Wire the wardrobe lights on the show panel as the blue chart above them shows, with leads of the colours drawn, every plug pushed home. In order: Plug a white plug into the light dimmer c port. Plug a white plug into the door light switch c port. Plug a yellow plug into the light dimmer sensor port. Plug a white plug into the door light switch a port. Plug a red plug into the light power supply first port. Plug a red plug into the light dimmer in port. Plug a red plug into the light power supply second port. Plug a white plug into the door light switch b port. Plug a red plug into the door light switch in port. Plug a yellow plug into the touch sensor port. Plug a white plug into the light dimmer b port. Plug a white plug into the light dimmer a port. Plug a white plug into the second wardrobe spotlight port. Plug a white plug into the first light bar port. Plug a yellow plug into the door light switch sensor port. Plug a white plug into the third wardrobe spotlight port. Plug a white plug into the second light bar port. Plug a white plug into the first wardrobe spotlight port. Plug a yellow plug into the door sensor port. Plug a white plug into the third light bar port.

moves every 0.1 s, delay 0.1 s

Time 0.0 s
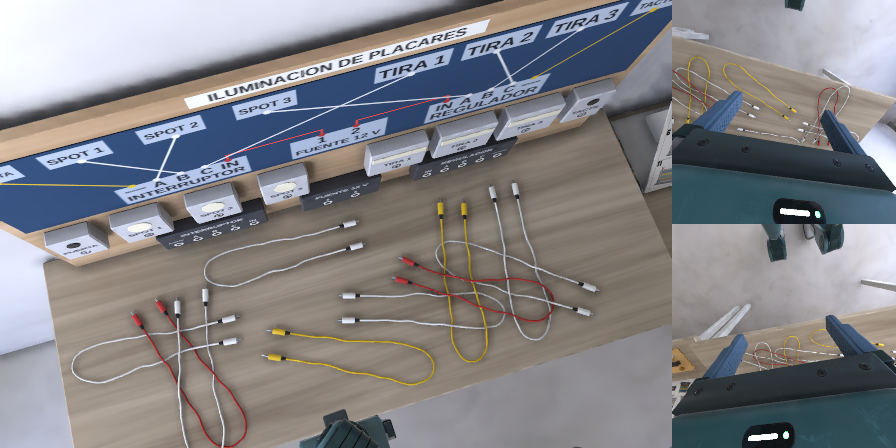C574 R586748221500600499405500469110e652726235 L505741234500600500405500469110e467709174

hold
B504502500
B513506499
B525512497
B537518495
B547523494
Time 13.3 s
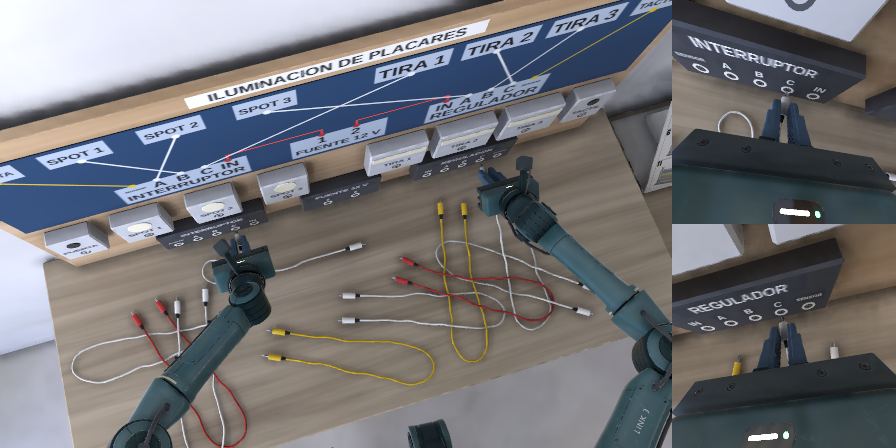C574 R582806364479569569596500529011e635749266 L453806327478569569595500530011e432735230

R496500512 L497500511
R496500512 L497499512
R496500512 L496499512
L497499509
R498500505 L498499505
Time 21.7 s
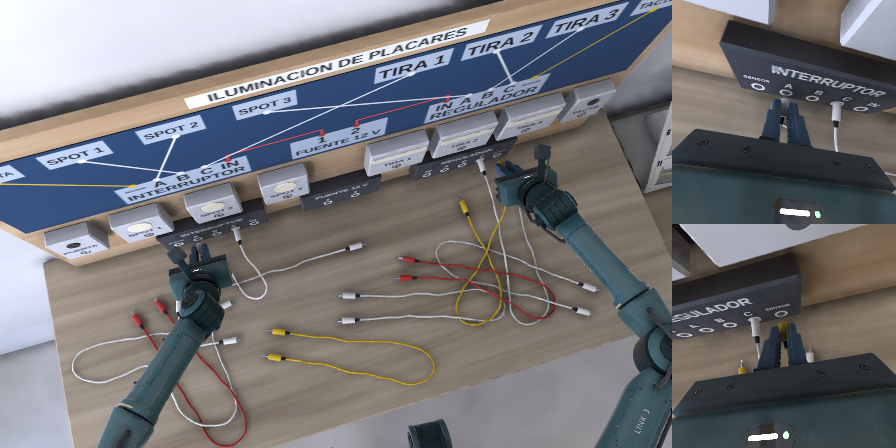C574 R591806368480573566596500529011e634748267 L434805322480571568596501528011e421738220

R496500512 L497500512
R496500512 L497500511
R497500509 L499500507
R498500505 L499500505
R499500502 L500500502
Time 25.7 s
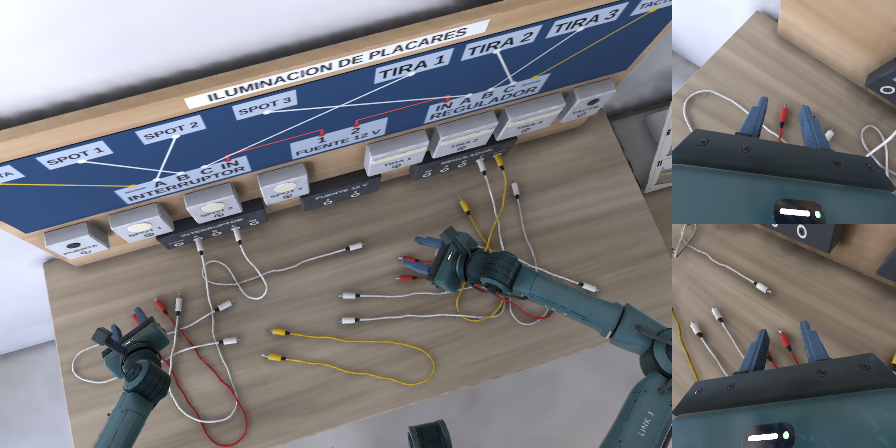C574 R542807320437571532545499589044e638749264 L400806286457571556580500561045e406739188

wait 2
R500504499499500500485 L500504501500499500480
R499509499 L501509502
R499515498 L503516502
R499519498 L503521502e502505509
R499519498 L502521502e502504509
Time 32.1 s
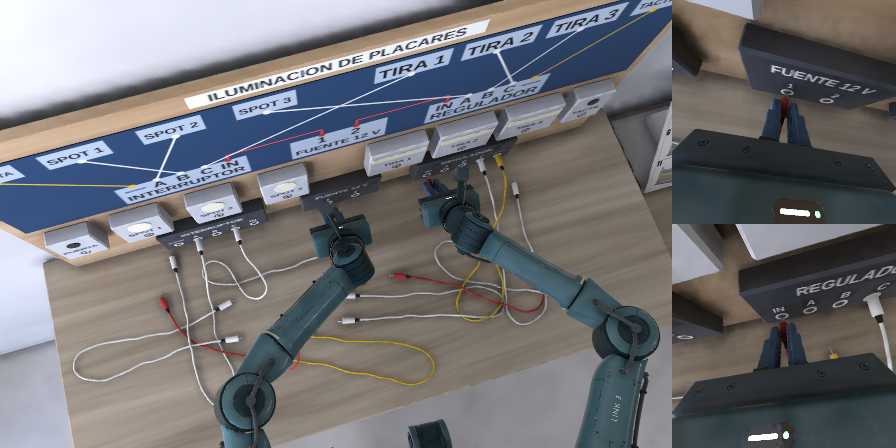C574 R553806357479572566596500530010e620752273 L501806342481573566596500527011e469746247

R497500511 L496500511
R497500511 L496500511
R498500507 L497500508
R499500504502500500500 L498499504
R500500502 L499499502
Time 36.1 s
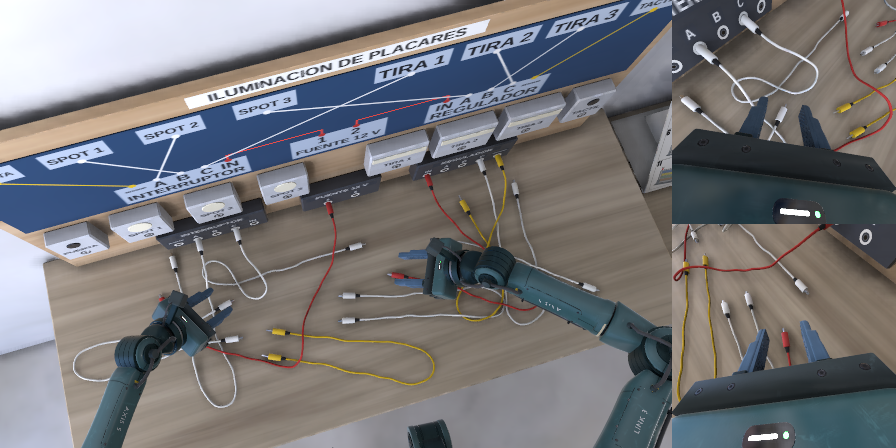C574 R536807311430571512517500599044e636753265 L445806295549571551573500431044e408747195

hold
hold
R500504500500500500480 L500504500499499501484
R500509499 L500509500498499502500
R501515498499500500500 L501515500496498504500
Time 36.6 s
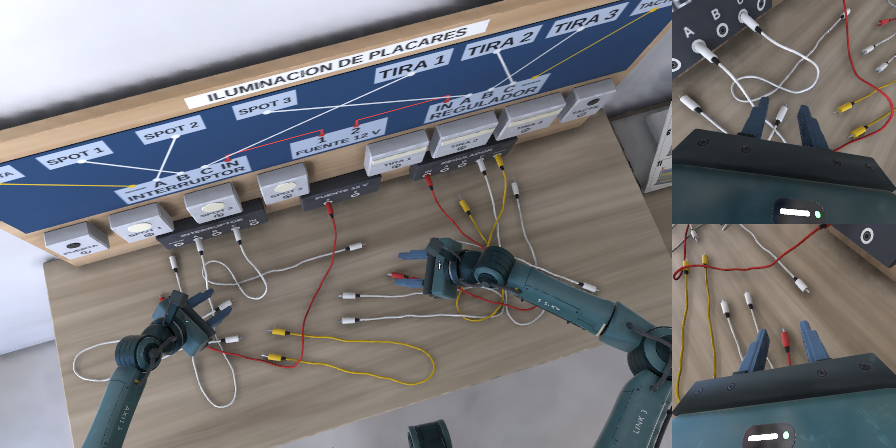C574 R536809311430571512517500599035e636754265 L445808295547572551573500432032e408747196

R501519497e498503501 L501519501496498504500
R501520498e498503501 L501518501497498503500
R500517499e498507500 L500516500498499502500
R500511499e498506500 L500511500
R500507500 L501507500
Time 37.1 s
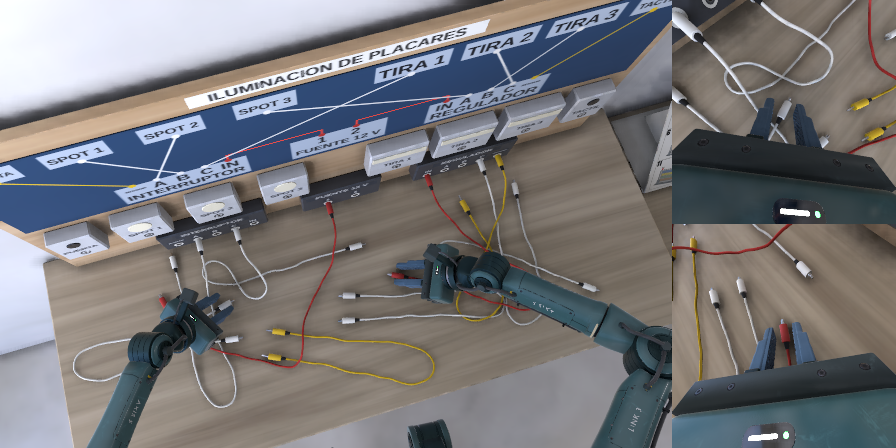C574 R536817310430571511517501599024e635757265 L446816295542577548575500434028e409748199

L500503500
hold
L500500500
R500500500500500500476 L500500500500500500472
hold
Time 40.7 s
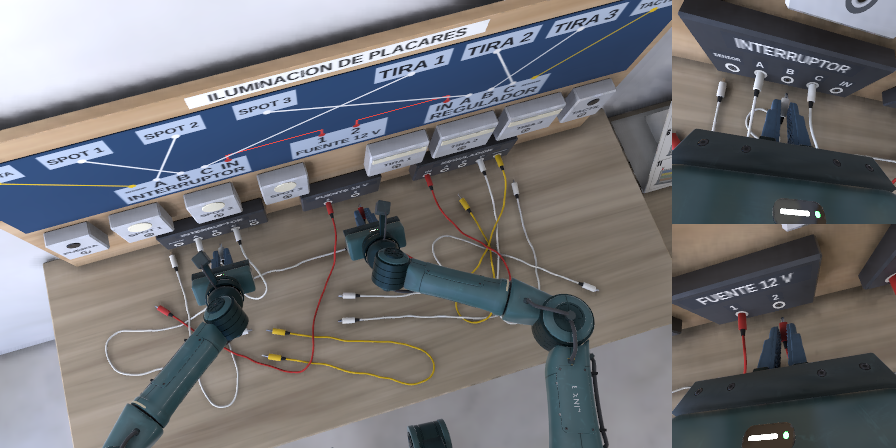C574 R516806341481571568596500527010e597756278 L445805320480571568596501527011e422741221

hold
hold
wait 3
R499500503500499500500 L499500503500499500500
R497500506500497500500 L498500506500498499500
R496500509499497500500 L497500509499497499500
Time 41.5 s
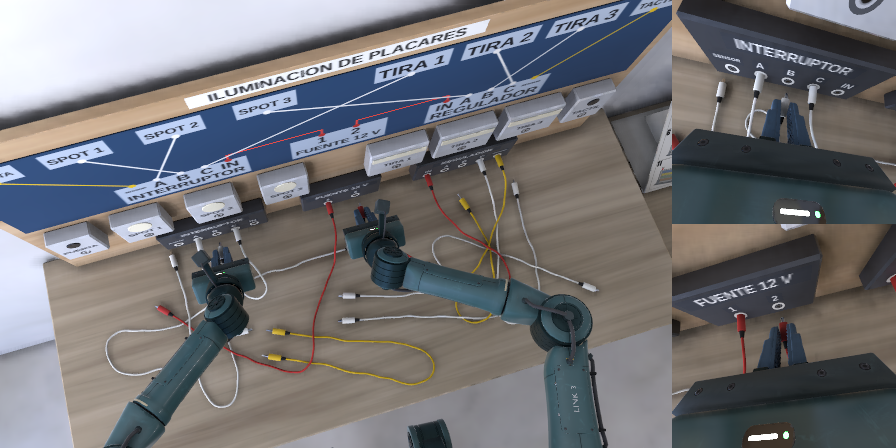C574 R516806342480571567596500528010e597756278 L445805321480571568596500528011e423741221

R495500511499497500500 L496500511499497499500
R495500512 L497500512500498500500
R496500512 L496500512
R496499512 L496499512
R496499512 L496499513
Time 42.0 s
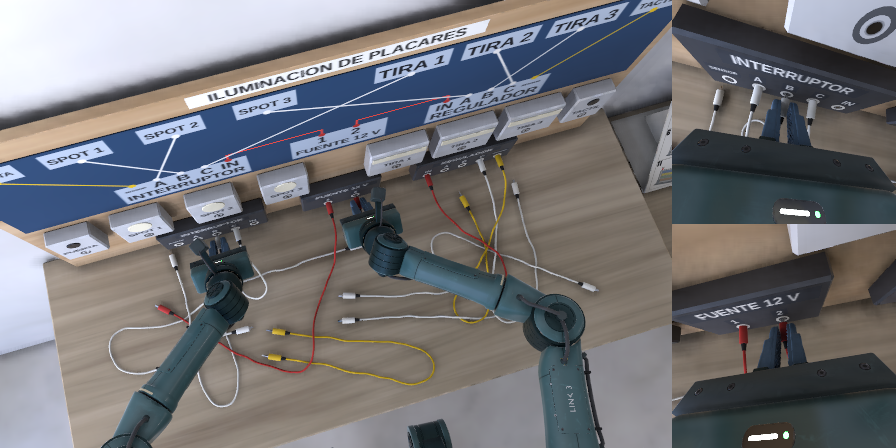C574 R514806346478572566595500531010e593756278 L443806325478572566595500531011e426742225

hold
R498500506 L498500506
R499500503 L499500503
R499499501 L500500501
R499499500
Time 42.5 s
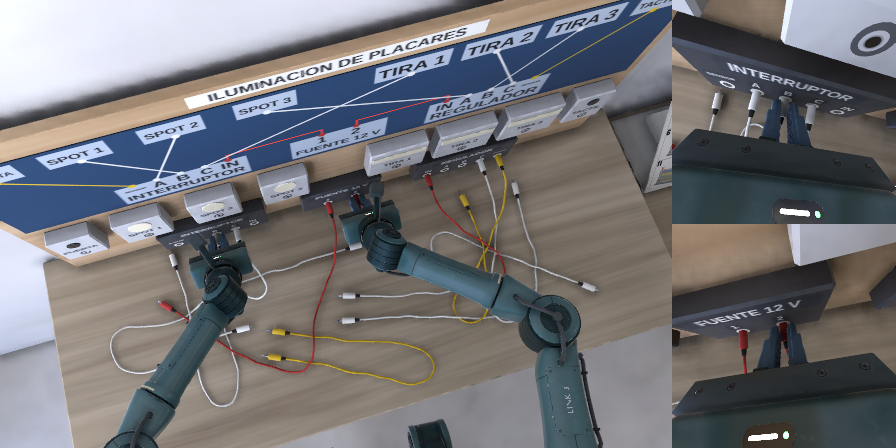C574 R514806348478572566595500531011e592756278 L443805327478572566595500531011e426742225

L499500501
hold
hold
R499499501501499500515 L499500501500500500514
R499499501501499500513
R500501500500500500500 L500500501
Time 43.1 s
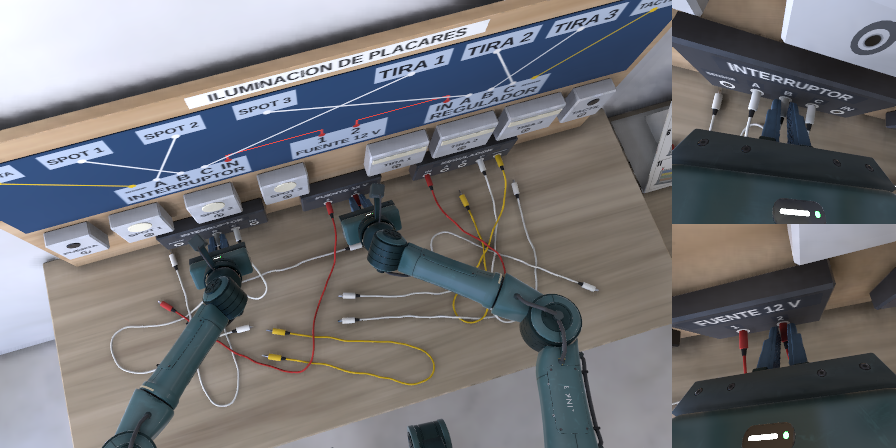C574 R514806348478572566595500532020e592756278 L443805327478572566595500531017e426742225

hold
R501499498 L501498498
R502495495 L501496496501499500500
R503489490 L502491492501498500500
R505484484e512490501 L503487487500497500500
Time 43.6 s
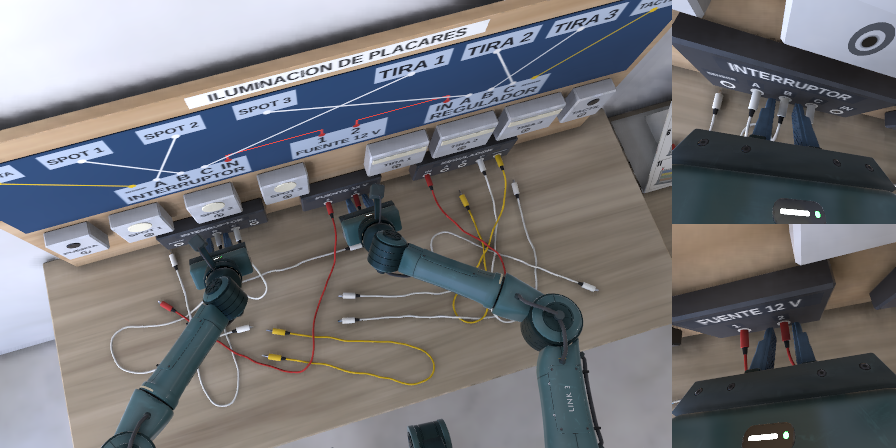C574 R514805346478572566595500532024e594755279 L443804326478571566595500532025e425741224

R510481483500500500520e519488500 L503483483500496500500
R517483485e524488499 L501483480500494500500
R527489493500499500500 L495487478500492500520
R537495501 L487491477500489500500
R545499508500498500500 L479497477500487500500e492495489
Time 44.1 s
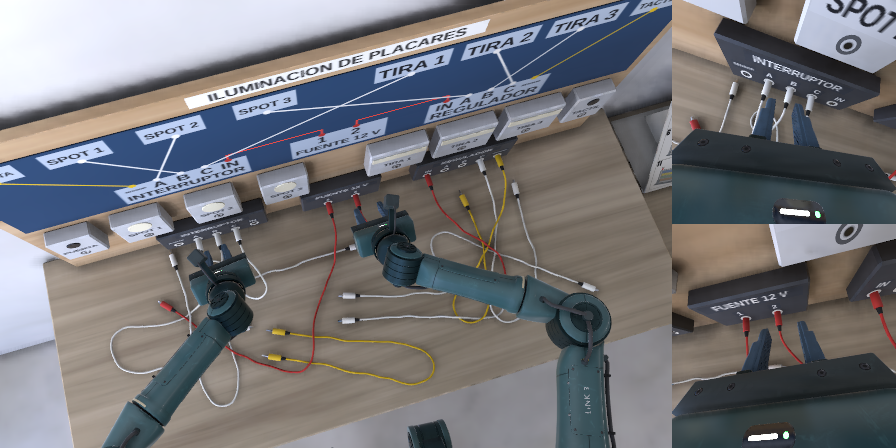C574 R523797340477571566595500533044e608750277 L442797316471571564591500542029e420737219

R550502511500498500500 L474501477500485500500
R551504512500498500500 L471504476500484500500
R552504513501498500500 L470504476500483500500
R551504512e536497483 L469504476499483500500
R551503512500498500500e532496483 L470504476500484500500
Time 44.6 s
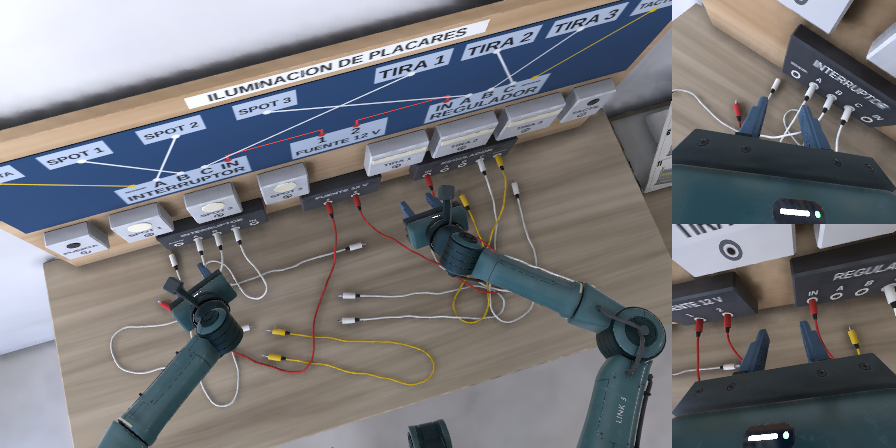C574 R549798346475571566593500536044e628750270 L428797304454571554576499565045e416737212

R549504512500498500500e529495483 L472506477500484500500
R548506512 L475509479500484501500
R539510510500499500500 L481513484499486501500
R527515506500499500500 L488515490500489500500
R515518503 L494516495500492500500
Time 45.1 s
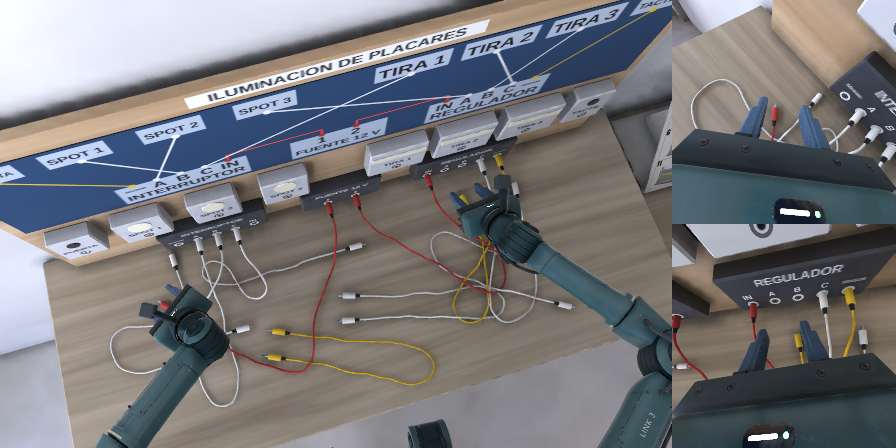C574 R572802351473571565592500538044e640750262 L416802294441571539556500583045e414740210

R506515502 L497513498500495500500
R501511501 L499508500500497500500
L500503500
hold
hold
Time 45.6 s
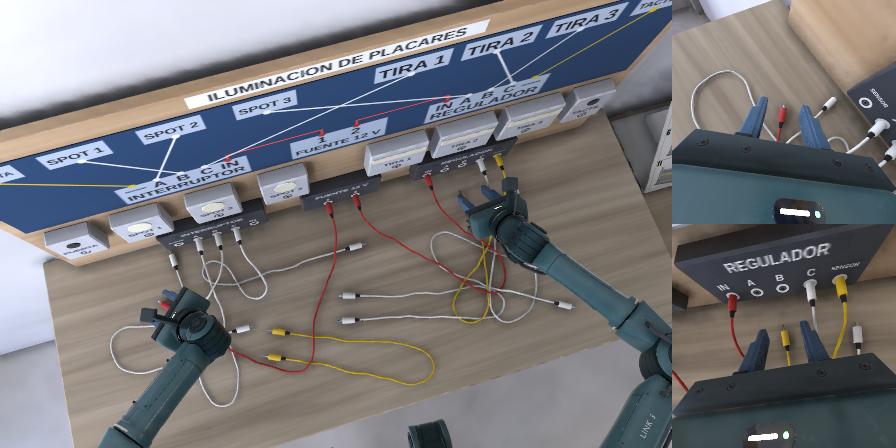C574 R575807352473571565592500538044e640752262 L415806293439571535550500587045e415741211

L500500500
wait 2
R499504500500500500480 L500504501500500500479e502497503
R499509500 L501509501e503499505
R498517500500499500500 L501516503e503506506
R497520500 L502521503
R497520500 L501521503
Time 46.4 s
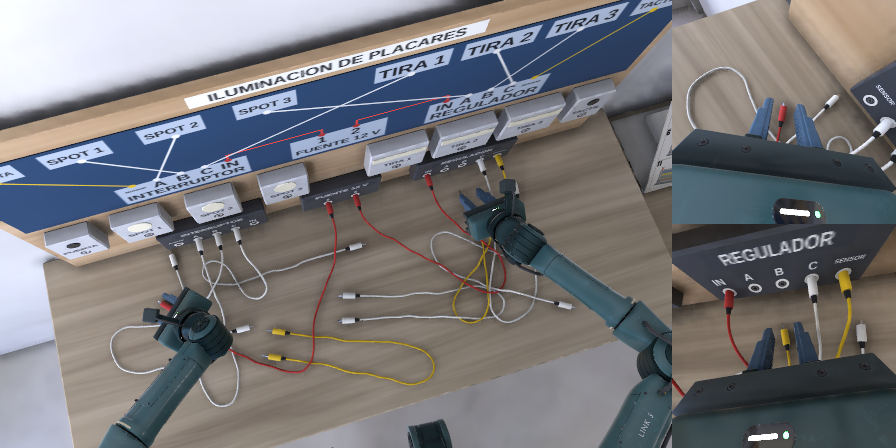C574 R574812351472571565592500539024e638754263 L415811294439571535550500587023e417743214

R498517500 L501517501
R499512500 L500512500
R500507500 L501507500
L500503500
L500501500
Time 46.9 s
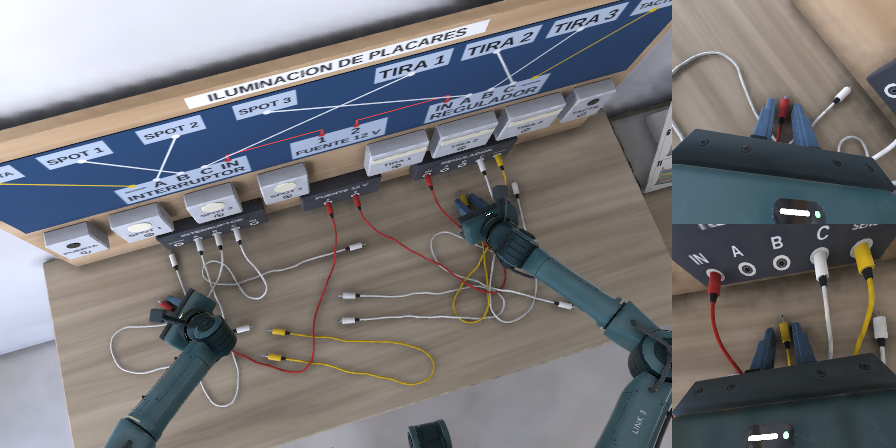C574 R573818351472571565592500539024e637756263 L415818294439571535550500587024e417746215

R500500500
R500500500500500500476 L500500500499500500477
hold
hold
hold
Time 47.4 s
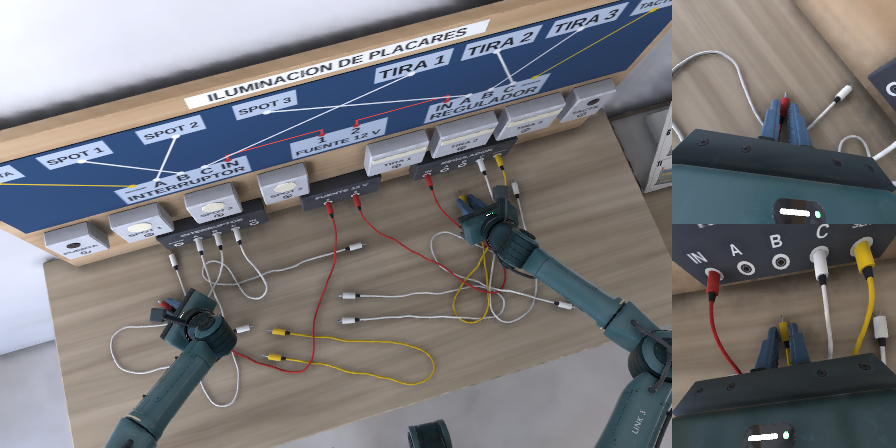C574 R573818351472571565592500539011e637756263 L415818294439571535550500587011e418746215

hold
hold
L500499500
R500495500 L500495500500501500500
R500489499 L500490500500503500500
R500478499 L500480500500505500500
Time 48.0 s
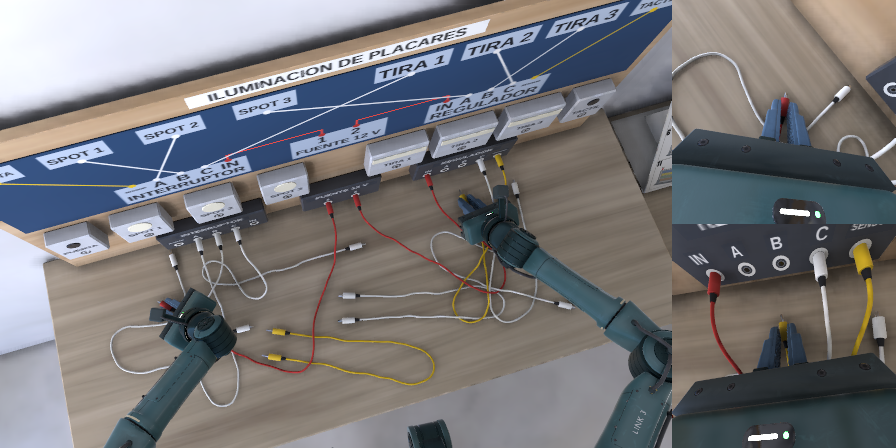C574 R573816351472571565592500539011e638756263 L415816294439571536551500586011e417745214

R500470499 L501472500500507500500
R502464500 L501467501500508500500
R505465501e507484497 L504468502500508500500e494483489
R515468503500501500500 L514473506500510500500
R527473505 L525481511500511500500
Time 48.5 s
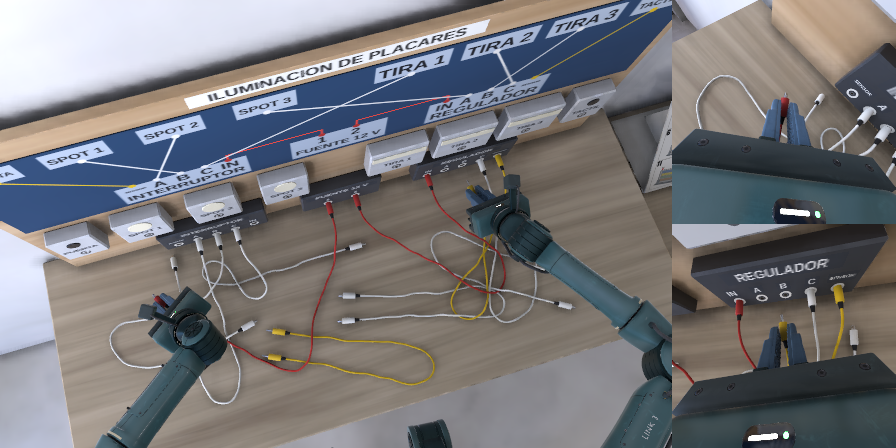C574 R576800352473570566592500539011e641749261 L418801295445571544563500577011e414738208

R539477507500502500500 L537490516500513500500
R547481509500503500500 L544496520500514500500
R550482510500503500500 L548499521500514500500e514496521
R551482510500503500500 L549499521500514500500
R551482509500503500500 L550499522501515500500
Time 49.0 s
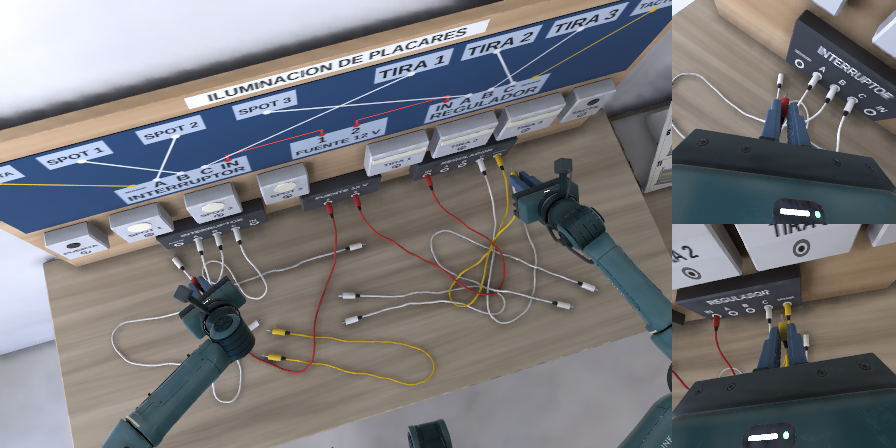C574 R599789356476570567594500534011e649746254 L440798305458571556580500560011e420736217

R550482509500503500500e509493491 L549499522500515500500
R550482510500503500500e506493494 L547500521500514500500
R550483510500503500500 L544501521500513500500
R542485512500503500500 L533506522500512500500
R532487516500503500500 L520509523500511500500
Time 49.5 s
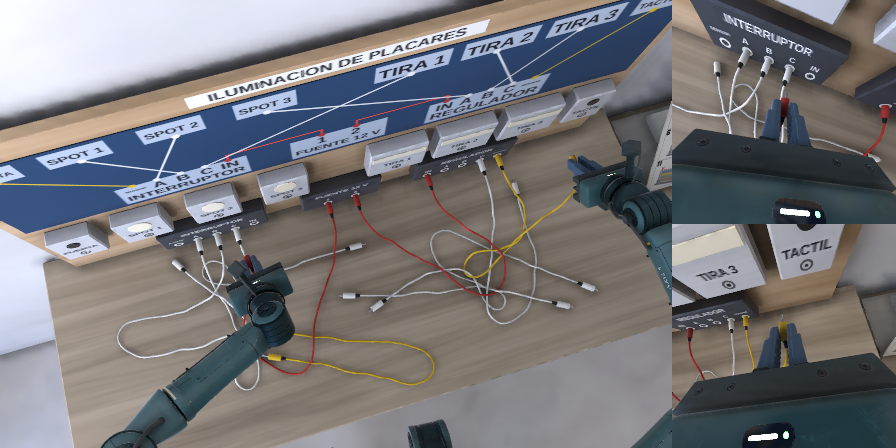C574 R625780362479570568596500529011e652743251 L463799316472571565592501539011e429737228

R517492521 L507514522501509499500
R505496523 L499515520501507499500
R498499520 L496513516500505500500
R497499513 L497508510500503500500e504501503
R499500506e495499505 L498504505
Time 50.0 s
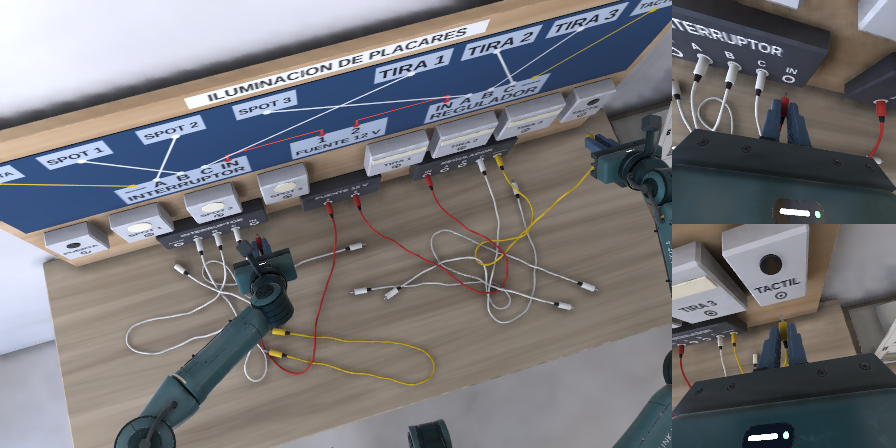C574 R629778371480571568596500528011e644743259 L464805325481571568596500528011e432741231

hold
hold
L500501499
hold
hold
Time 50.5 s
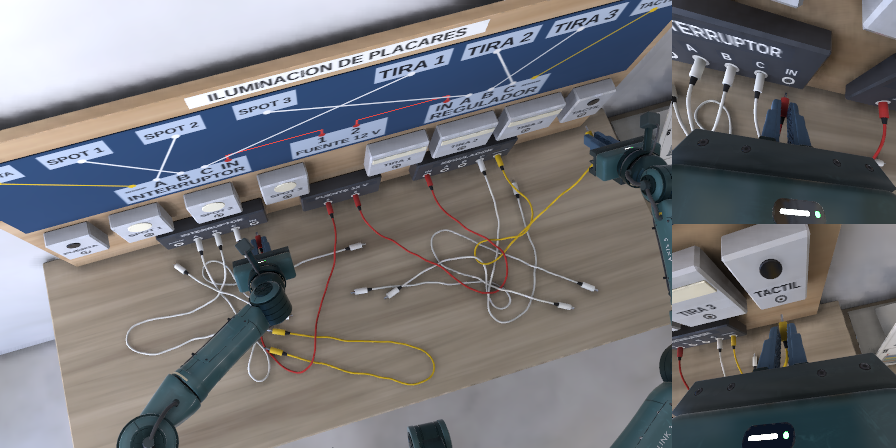C574 R629778372481570568596500528011e644743259 L464806325481571568596500528011e433741231

hold
hold
hold
R500500503 L499500502499500500500
R499500506499499500500 L499500504
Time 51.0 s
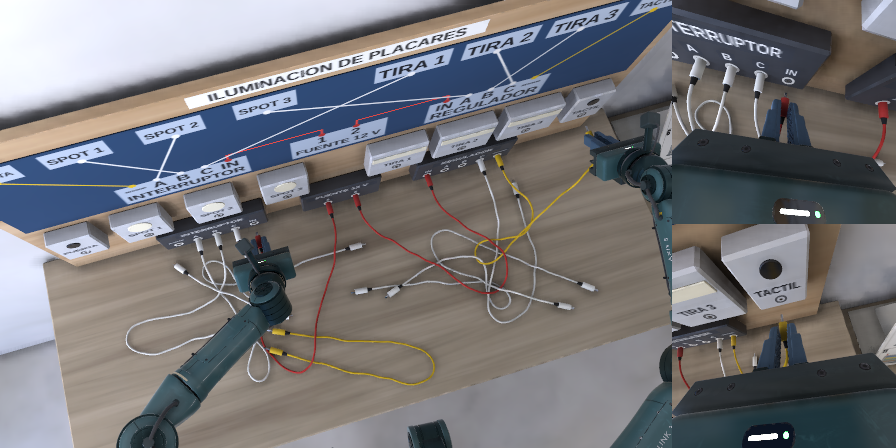C574 R629778372481570568596500528011e643743260 L464806326481571567596500528011e433740231

R498501510498498500500 L499499507498501500500
R498501512498498500500 L498499509498501500500
R498501513 L497499511
R497500513 L497500511499500499500
R496500513500500499500 L496500511
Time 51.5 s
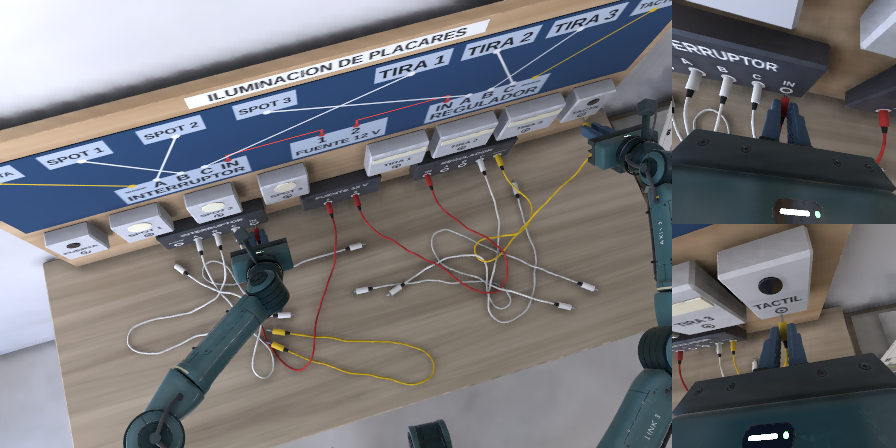C574 R628778378479572566595501530011e634743267 L462806330482573566596500527011e436741234

R496500513 L497500511
R496499514 L497500511
R495499513 L497500511
R495500510 L497500509
R497500506 L499500505
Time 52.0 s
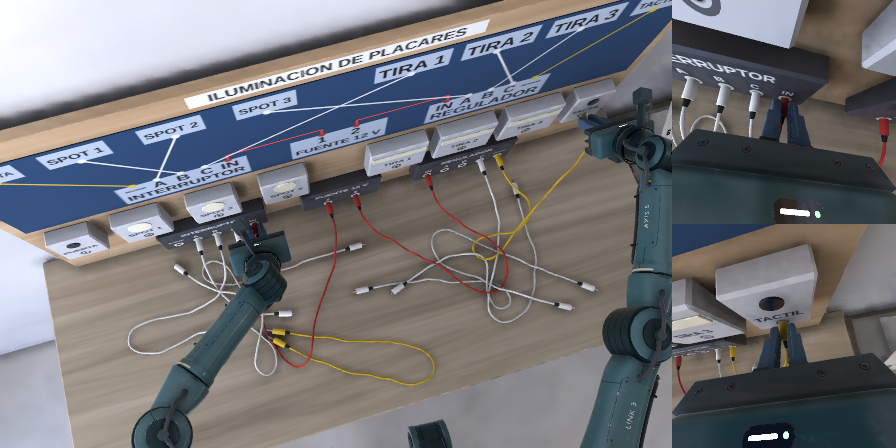C574 R627778382480574565595500530011e621741274 L462806332482574564596500527010e438742235

R498499503 L499500502
R499499500 L500500501
L500500500
hold
hold
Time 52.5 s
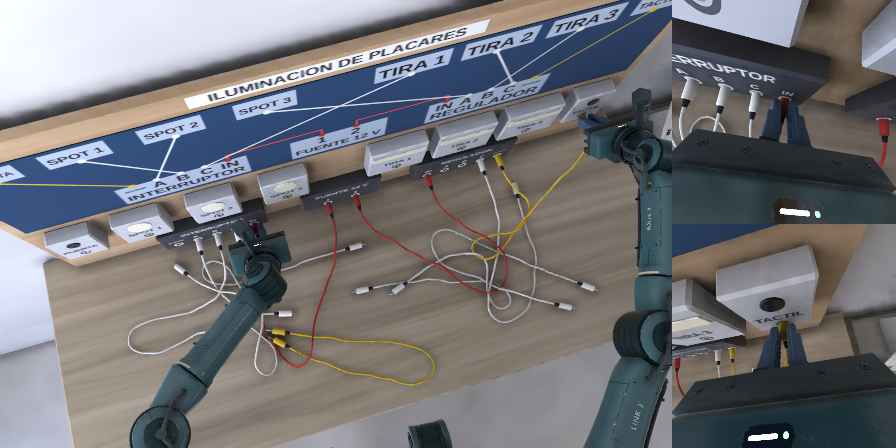C574 R627778382480573566596500530011e626742271 L462806332482573565596500527010e437742234

R498499500500499501515 L500500501500500500514
R498499500500499501513
R500501500
hold
R501500500 L500500499
